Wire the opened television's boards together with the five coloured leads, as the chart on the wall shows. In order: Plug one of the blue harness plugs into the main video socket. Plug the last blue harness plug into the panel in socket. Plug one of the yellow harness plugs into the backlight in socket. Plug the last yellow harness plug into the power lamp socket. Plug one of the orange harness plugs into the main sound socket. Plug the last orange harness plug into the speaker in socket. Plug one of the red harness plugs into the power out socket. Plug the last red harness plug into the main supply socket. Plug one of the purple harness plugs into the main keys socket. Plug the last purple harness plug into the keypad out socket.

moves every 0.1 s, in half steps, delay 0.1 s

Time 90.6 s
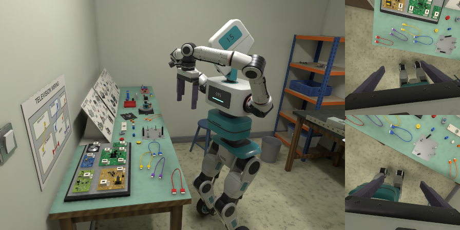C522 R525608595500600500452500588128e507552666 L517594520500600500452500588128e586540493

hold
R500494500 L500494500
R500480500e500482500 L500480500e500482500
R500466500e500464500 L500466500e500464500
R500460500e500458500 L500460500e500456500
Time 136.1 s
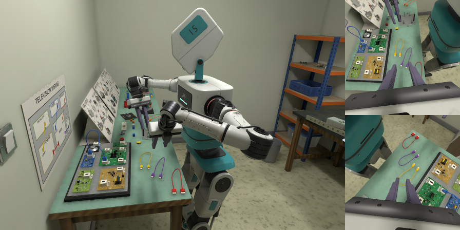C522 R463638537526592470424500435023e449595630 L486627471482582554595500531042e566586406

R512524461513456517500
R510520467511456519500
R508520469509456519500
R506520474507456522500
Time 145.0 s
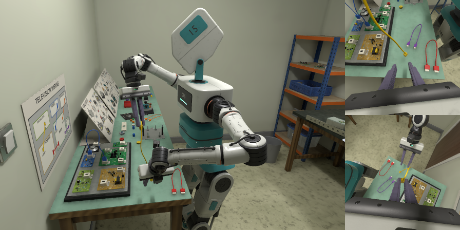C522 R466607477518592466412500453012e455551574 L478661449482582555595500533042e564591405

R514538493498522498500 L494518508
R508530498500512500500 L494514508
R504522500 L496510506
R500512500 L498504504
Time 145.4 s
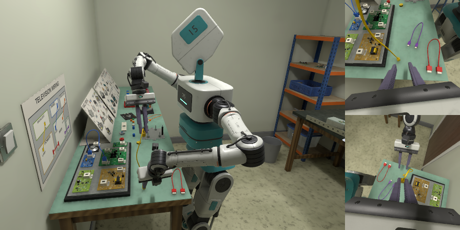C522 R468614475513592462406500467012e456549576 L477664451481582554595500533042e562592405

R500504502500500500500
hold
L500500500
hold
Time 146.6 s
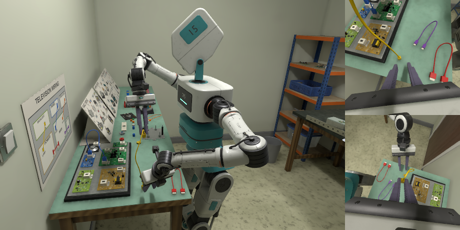C522 R468615476513592462406500467012e456550576 L475671453470584545583500555034e565593406

L479520521498480498500
L471518524
L475514520500498500500e462502498
L483506515e472498500
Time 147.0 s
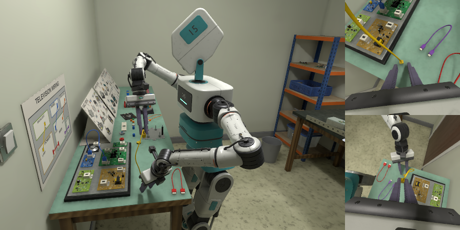C522 R468615476513592462406500467012e456550576 L470675458466585540576500565034e561594405

L492500508
L498500502
hold
L500500500500500500466
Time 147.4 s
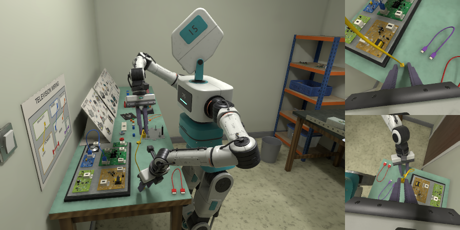C522 R468615476513592462406500467012e456550576 L469676459465585540575500566034e558594405

hold
hold
hold
hold
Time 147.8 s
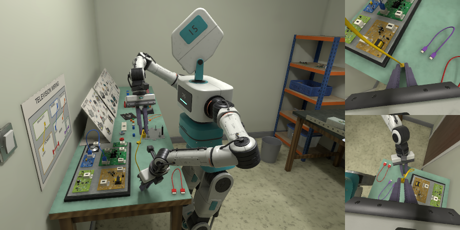C522 R468615476513592462406500467012e456550576 L469676459465585540575500566013e558594405

hold
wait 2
R470506498500502500500 L498476500500504500500
R438514498498502498500 L494450500500508500500
R412522497496502496500e478536507 L480430499498510498500
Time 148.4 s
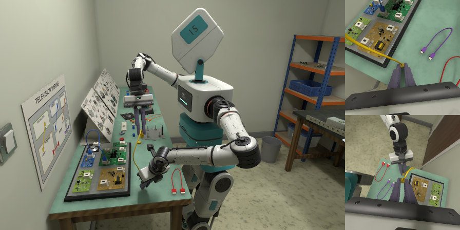C522 R464616475513592462406500467012e455550576 L469672459466585540576500564013e558593405

R396526496492504498500e478538507 L468420500498514498500
R390530497492506498500e476546505 L454420501498520498500
R390534497490506499500e476554501 L442428501498522498500
R391540494490508499500e482554497 L428442500498522498500
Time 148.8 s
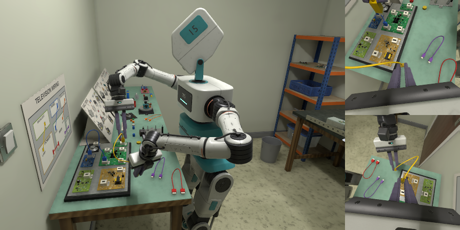C522 R442622475514589457405501470012e450560577 L461655459472586543584500554013e552590405

R393544494488508499500e486554493 L420454499498524498500
R397550494486508499500 L414468499498524498500
R402558496486510499500 L412484499498524498500e394490538
R408568496484512499500 L412504499496526500500e393498549
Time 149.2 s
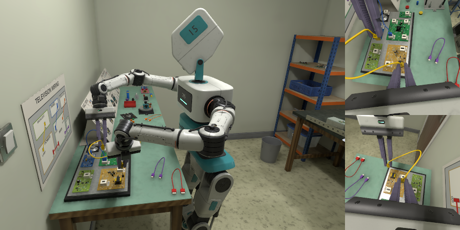C522 R419633474514584448403501475012e446573575 L443646459482587546593499538013e531587410

R418574495484512499500 L414524497496524500500e395508558
R434586494484510499500 L428552498496522500500
R448592495484510499500 L444568497496518500500
R470582496 L468568496496510502500
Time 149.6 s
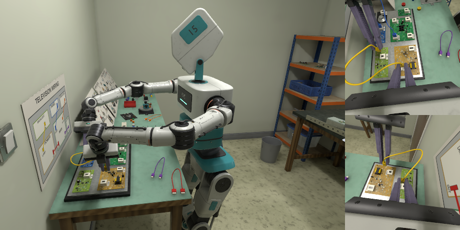C522 R402651474511577438402500482012e446589570 L426653459493588547598498519013e508589422

R486560499494504500500 L486554497496504502500
R498532498 L498530494
R498510500
hold
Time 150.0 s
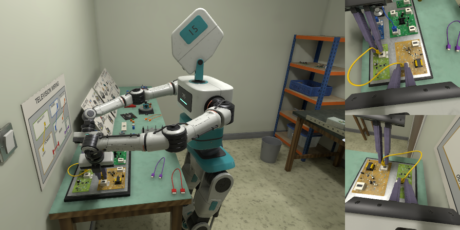C522 R399662473509575434401499485012e448600568 L423662459493588546599499516013e502594428

hold
hold
hold
hold
R500504500 L500506500
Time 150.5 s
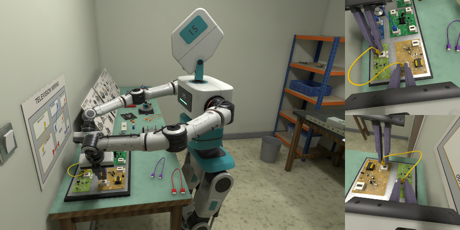C522 R399661473509575434401499485012e448600567 L423662459493588546599499516013e502594428

R500510498 L500510500
R502512498498500498500 L500510502
R502510500 L500510500
R498510502 L502512498
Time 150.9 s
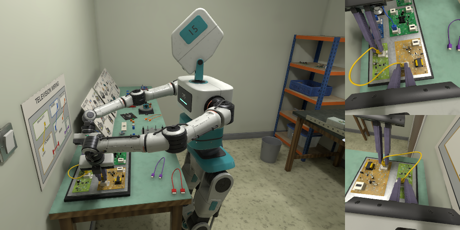C522 R399663473510574434401500485012e448601566 L423664459493588546599499516013e502595428

R500514502 L502514498
R500520504 L502520496500500498500
R498526506 L502526494
R498534508 L502534492
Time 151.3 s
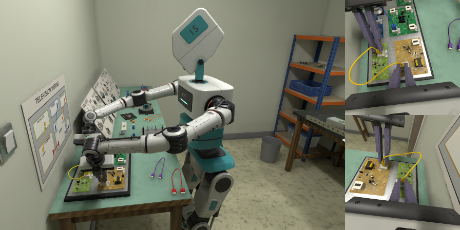C522 R399664473510573432401499485012e449602567 L423665459493588547599499516013e502596428

R499536510 L501536490
R497530510 L501530488
R496528508 L501528490
R498522506 L500522492
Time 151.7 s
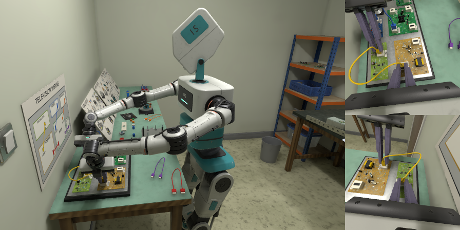C522 R399666473510572431401499485012e449604566 L423667459493587548599499516013e501598429

R498516502 L500516496
R498510500 L500510498
R498506500 L500506498
R498504500 Le498492500
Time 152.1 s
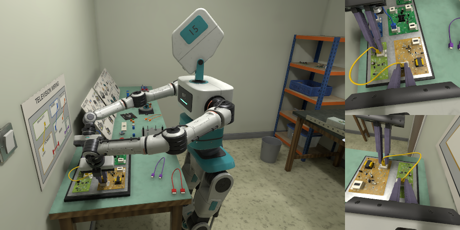C522 R399666473510573433401500485012e450603565 L423667459494588547599499516013e502597429

hold
L500504498
hold
R498504500502500502513 L500504498500500500513
hold
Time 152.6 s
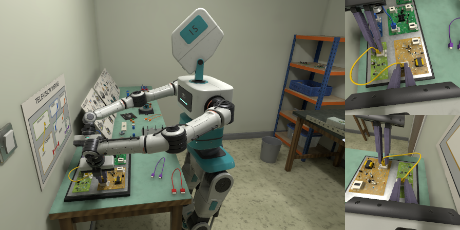C522 R399666473510574433401500485012e450603565 L423666459494588547599499516013e502596428

hold
hold
hold
R500500500500500500500
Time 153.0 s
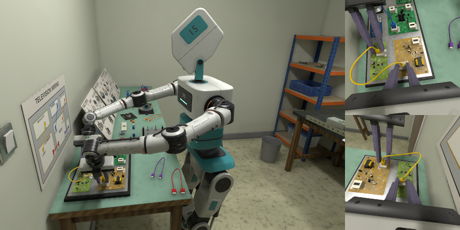C522 R399666473510574434401500485025e450603565 L423667459494588547599498516026e502596428

R500496504 L500496500
R497478520 L499480490
R492454541e466462572 L503460478
R492430563 L504440470
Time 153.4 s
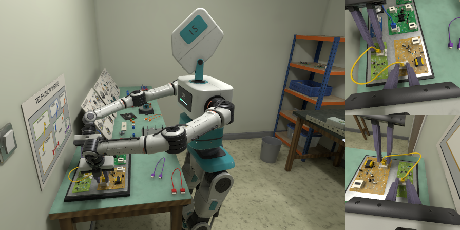C522 R399664475510574434401500485025e448602569 L423665458494588547599498516026e502596428

R490416573 L506426464
R492402567 L506422460
R495396554500498498510 L508420459500500500510e502458498
R502390540504494500500e502434530 L514418469502498500500
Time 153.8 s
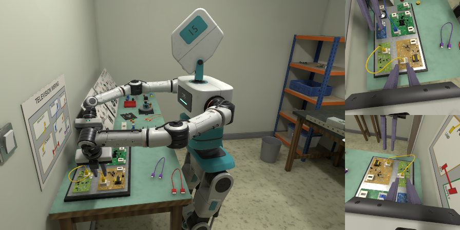C522 R397647489509574434401499486025e442590588 L424650450493588547599499516026e503589426

R510386531506492500500 L521418481504494502500
R524390537508490500500 L533422490506492502500
R537402550508488502500 L548428495508490502500
R552420567506488502500e510450566 L562440500508492502500
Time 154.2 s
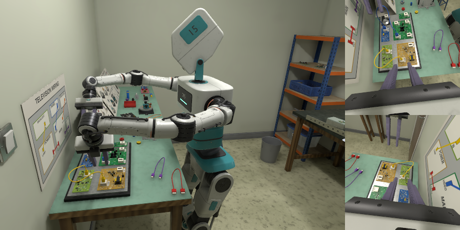C522 R399622498512577437402500481035e442576594 L429632445491587548598499520036e509581422

R565444580506490500500e517456589 L572452500506492502500
R573470588506492500500 L580466501506494502500
R576490592506492500500 L584478505506496502500
R576508594504494500500 L586490505504496500500
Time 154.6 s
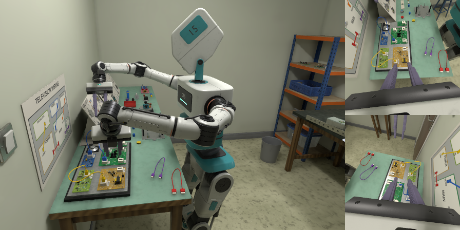C522 R412609514515580442403499474035e446567613 L444621445485584552596500526036e527579412

R578520594504494498500e538510604 L588496505504496500500e589506479
R578526592e544514596 L588502505504496500500
R576532590502496500500e550526593 L588510505504498500500
R574538590502496500500e558532591 L588514505
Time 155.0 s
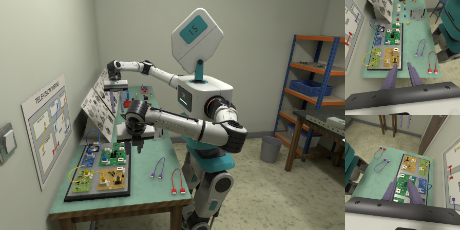C522 R429612534517581444404500471035e455569636 L463620446482583553595501530036e548582406

R574540590502496498500e563536584 L586518505504500498500
R573544588e571540580 L586520505502498500500
R571544584 L584522503
R558538569502498498500 L568520502
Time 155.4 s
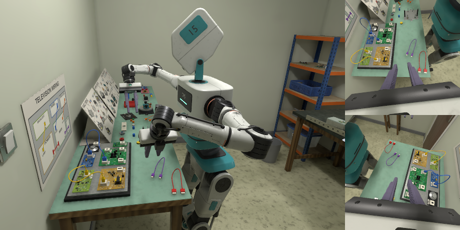C522 R445621554517582445405499469035e470577656 L483624447481582554595501532036e568586406

R539528548 L546516501
R520516525 L522510501
R506506508
L502500500
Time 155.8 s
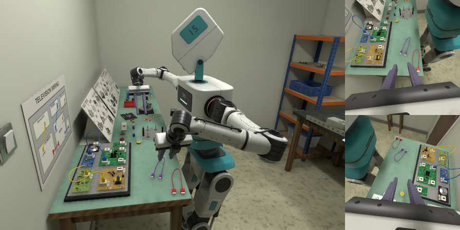C522 R455626565518582445405500469035e481584665 L493627447481582554595501532036e579589408

hold
L500500500 B499500499
B497500492
B495500480
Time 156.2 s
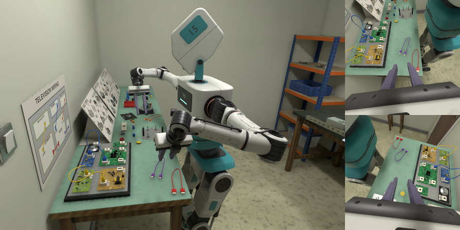C522 R455627565518582445405500469035e481584665 L494627447482582554595501531036e579589408

R500500502 B491500465
L498500502 B487501452
R502500504 B485501442
B483501435
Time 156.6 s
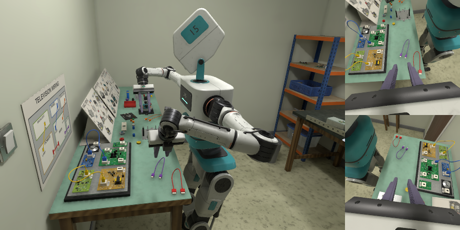C522 R461627575513582444402501478035e497584672 L488627454487582556598500522036e569589407

B481501430
B481501428
L500500500500500500500 B482501429
B483501434
